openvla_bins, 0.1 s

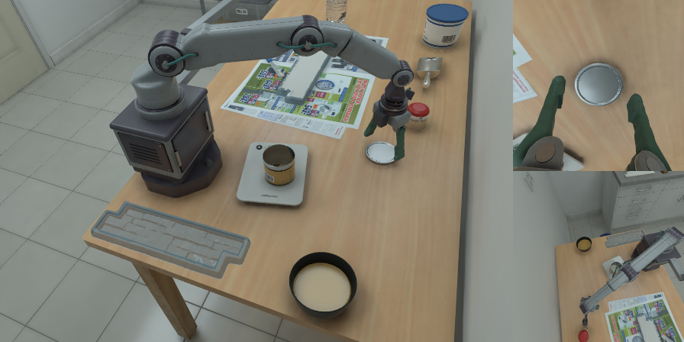R 347 -76 1009, 8 68 73, 50 61 -62, 100. Camera 750, -8 -68 -73

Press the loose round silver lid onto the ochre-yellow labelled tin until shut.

128 132 133 128 128 128 255
